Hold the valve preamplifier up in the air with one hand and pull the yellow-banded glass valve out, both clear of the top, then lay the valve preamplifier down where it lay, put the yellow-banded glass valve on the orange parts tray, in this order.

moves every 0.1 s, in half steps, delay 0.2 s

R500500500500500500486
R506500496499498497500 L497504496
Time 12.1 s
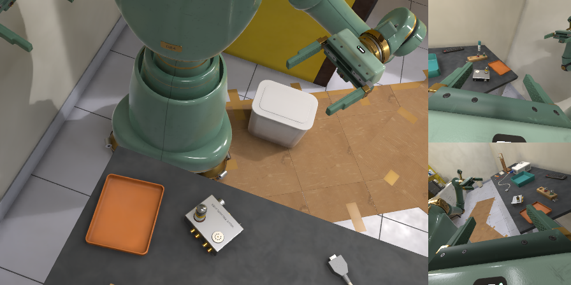C558 R449646391588526459454518413110e386693449 L564654376418521447446501584110e623699448

R517500488496496496478 L492512489503500499500
R537504471492492489500 L484528474505500494500
R556508454489488486486 L475546456509500491500
R570512441487486482500 L468560444513500488500
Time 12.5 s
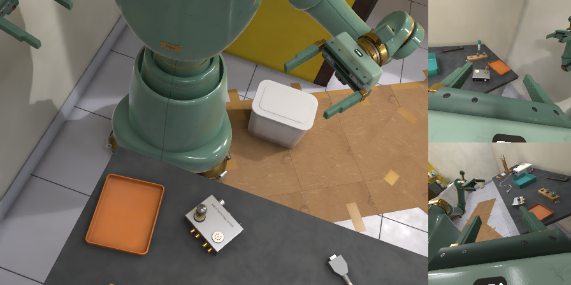C558 R452646389589523460456517412083e387694448 L562656374418522447446500584110e623699448

R576514437486484484486 L465566440513498487500
R576516437487484487500e572522451 L464568442514496485500
R573520436487484491487e568512449 L463566444515496483500
R568524436488486496500 L466564447516496481500
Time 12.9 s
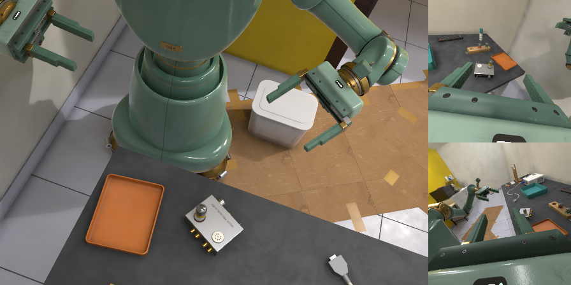C558 R467649377595509470469514406055e399700439 L555669362420534450446497584110e626694442

R565526437489488499500 L467562450515494479500e507454441
R562528439491488504500 L470560453515492479500e497460438
R559532440494488508500 L473560455516492477500e487472433
R553534439494488513500 L474560458517490475500e474488431
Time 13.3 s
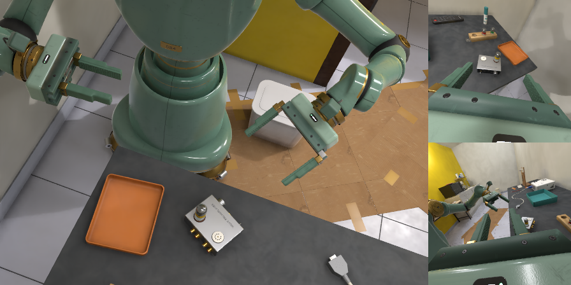C558 R481654363598505480479507402042e412700429 L548682351428550453443495582110e629684431

R547536441496490518500 L474556462516490472500e462502429
R544538444495492522500 L474552467516490472500
R540540446496492525500 L477548470517490471500
R531534455496494525500 L481540475515490474500
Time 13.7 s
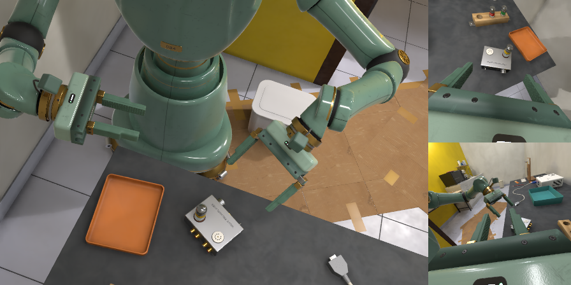C558 R493661351598514488488501401042e419692419 L542695342441568456437497578110e624681416

R521526468498496521500 L486528484512492481500
R510516480500498513500 L492516494505496489500
R504506493499500506500 L498504499503498495500
hold
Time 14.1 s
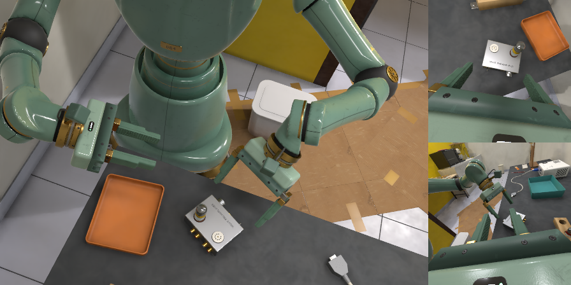C558 R499669342595529493493498400042e425680410 L538703337456581460432500574110e614682404

L499498502
hold
hold
hold
hold
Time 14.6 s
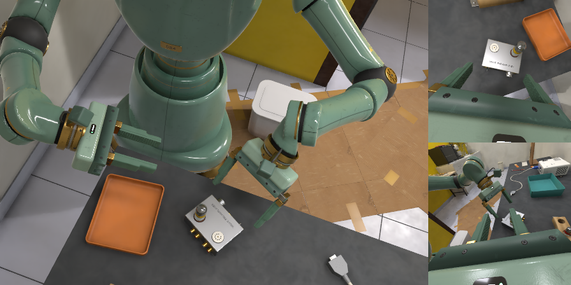C558 R499669342595530492493497400042e425680410 L538703337457581461432500573110e614682403

hold
R501496503
L501496503
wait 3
L497500501
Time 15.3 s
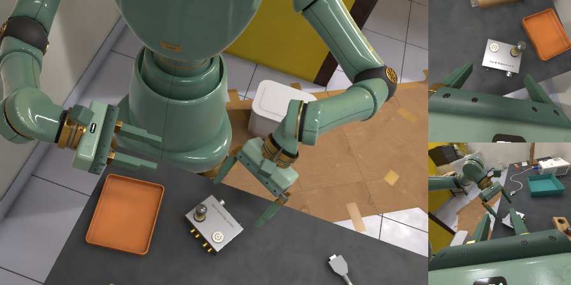C558 R499668342595530492493497400042e425680410 L538703337457581461432500573110e614681404

L496502500
L487510498
L482520496500502500500
L478534487
L474544480
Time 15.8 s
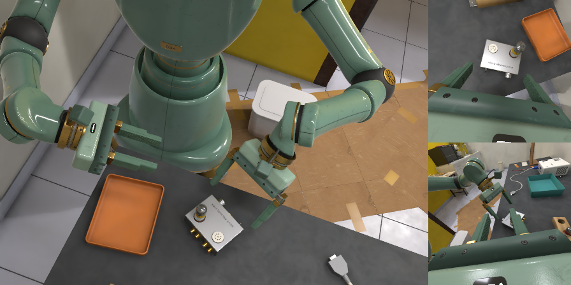C558 R499668342595530492493497400042e425680410 L536705337457581461432500574110e613682403

L473548478
L476544481
L482532487
L490520493
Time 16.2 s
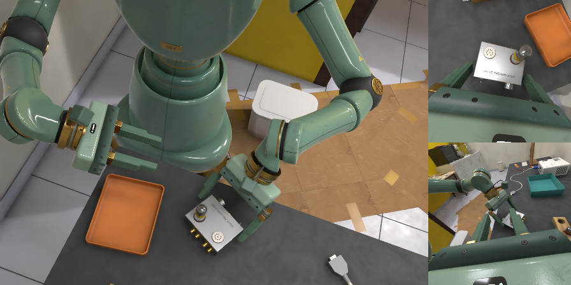C558 R499668342595530492493497400042e425680410 L531714332457582462433499574110e608687401

L496508498
hold
hold
L500498500500500500460
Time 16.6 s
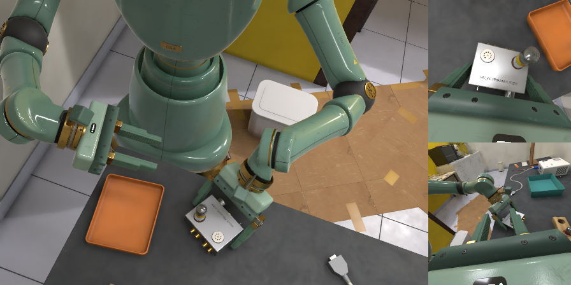C558 R499668342595530492493497400042e425680410 L529718331457581461433499574110e605689400

L500498500500500500460
L499498502500500500460
L499498502500500500490
L499496502500500500490
L499488502499500502490
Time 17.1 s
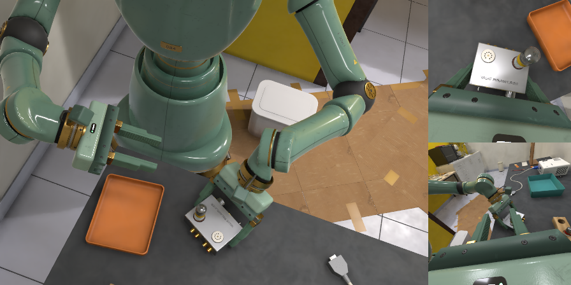C558 R499668342595530492493497400042e425680410 L529718331457582461433500574100e605689400

L499478502
L500458500
L501438503
L502424505499502506500
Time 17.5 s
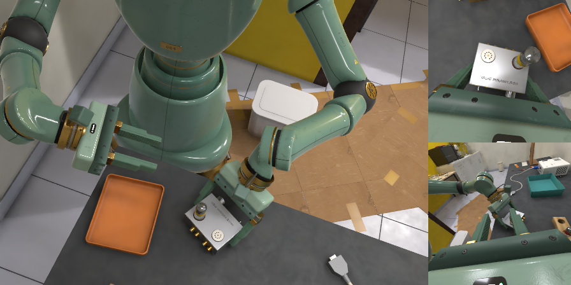C558 R499668342595530492493497400042e425680410 L529714331457581461433499574100e605688399

R506500501 L502422510499504515500
R520506501 L503426517499508524500
R534510499 L503432521496510530500
R546514498 L504450522495508531500e521518530
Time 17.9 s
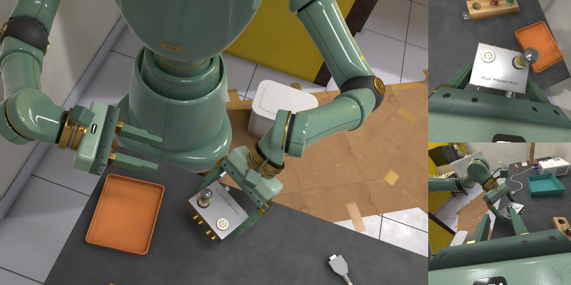C558 R501669342595530492493497400042e427680410 L529698333448577462435493576100e608683399

R553514497 L505468521497508528500
R544512497 L504484513499506520500
R528508498 L501492507
L498498504500500504500
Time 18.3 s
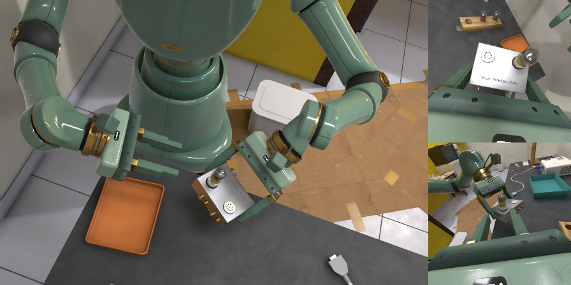C558 R510672341595530493493497400042e431680409 L530691337433565464442484580100e611686404

R502500501 L499498502
hold
R501498503
R501498503
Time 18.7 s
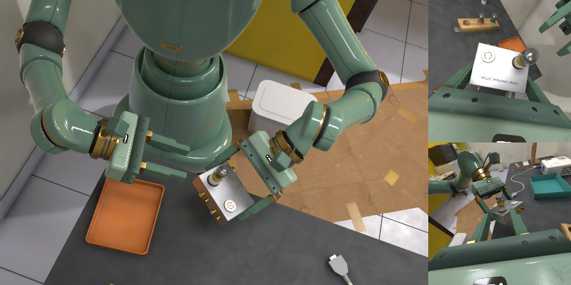C558 R512673341595530492493497400042e434680408 L530691337431563465443482580100e612687405

R512502499
R527506496
R541508494
R548510493
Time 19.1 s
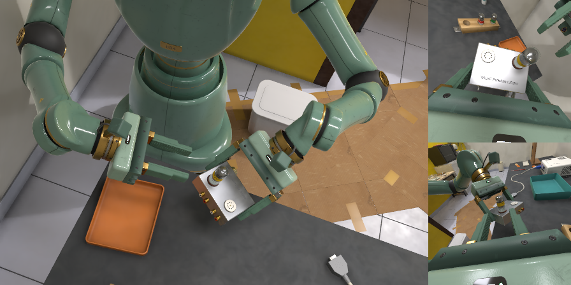C558 R515673340595530492493498400042e436680408 L530691337431563465442482580100e612687405

R552510495
R548512497
R537510498
R525508499
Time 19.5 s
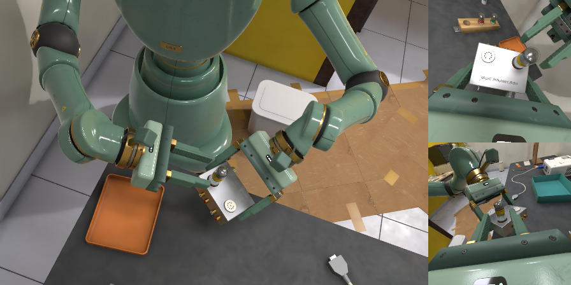C558 R524676339595530493493497400042e442678407 L530691337431563465442482580100e612687405

R513502500
hold
hold
R499500502500498500460
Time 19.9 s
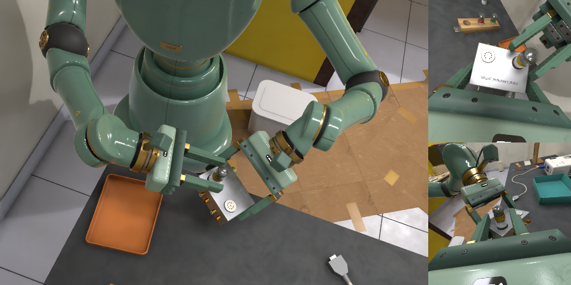C558 R529677338595530492493497400042e447678407 L530691337431563465442482580100e612687405

R499500502500498500460
R501498503498500499475
hold
R501496503498500499500
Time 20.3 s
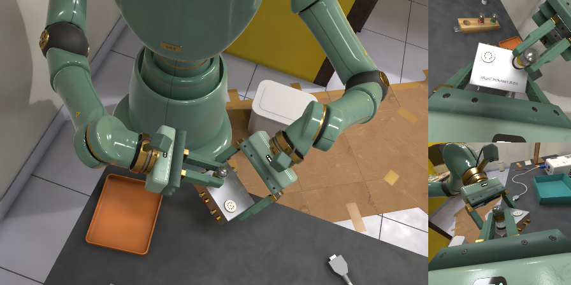C558 R528677338595530493494497400021e447677407 L530691337431563465442482580100e612687405

R501492503490496493500
R500488504484494487500
R503488504496500496500
R504490500511506510500e510488494
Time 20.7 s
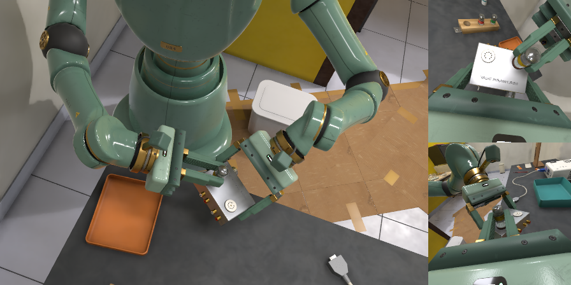C558 R528677339596526493495492400021e447679407 L530691337431563464442482580100e612687405

R506492496522508518500e512470490
R506494496521508515500
R502492501504502502500
R500490504487496487500
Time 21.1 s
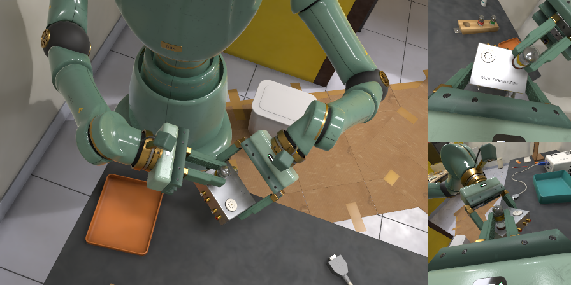C558 R529676338593536493491503400021e448674406 L530690337430562465443481580100e612687406

R498490508477492479500
R499490506478492482500
R501490503494498495500
R504492500512504508500 L498504504
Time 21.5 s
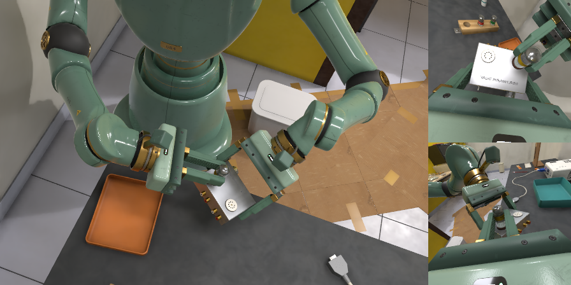C558 R529676339596528493495493400021e447678407 L530690337430562464443482580100e612687406

R505492498523508516500
R505494498521508515500
R502490501504502502500
R500488504487496489500
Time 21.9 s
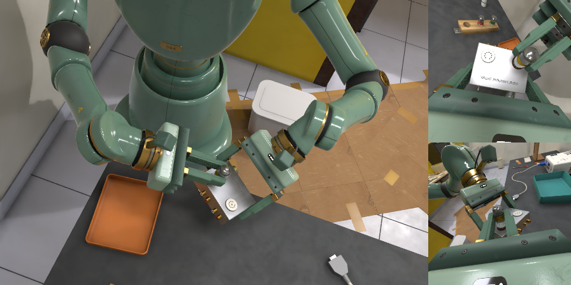C558 R529676338593535493492501400021e448675406 L530690337430562464443481580100e612687406

R500484504487496487500
R504482504
R505484503
hold
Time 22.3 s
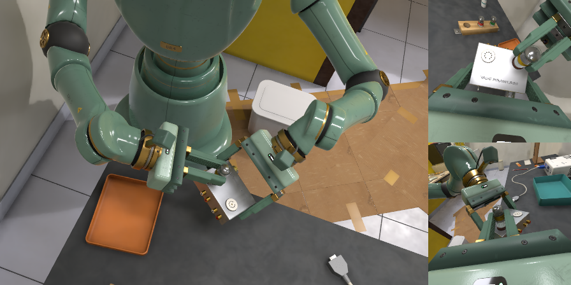C558 R529675338595531493493497400021e447676406 L530689337430562464443481580100e612687406

hold
hold
hold
hold
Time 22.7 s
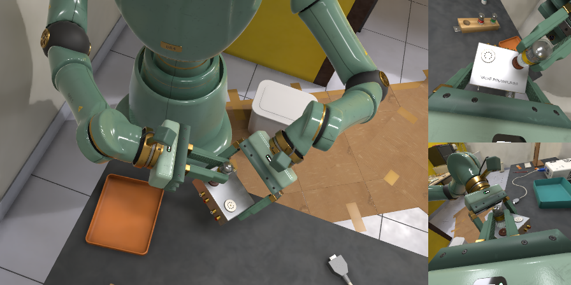C558 R530673338595530493493497400021e448676406 L530691337431563465442482580100e612687405

R480488504 L500506500500500496500
R459476506501500503500 L498518495500498491500
R441476506500500509500 L496536489500496482500
R436486506499498515500 L496552485502492474500
R446508504499498524500 L498564481502492470500
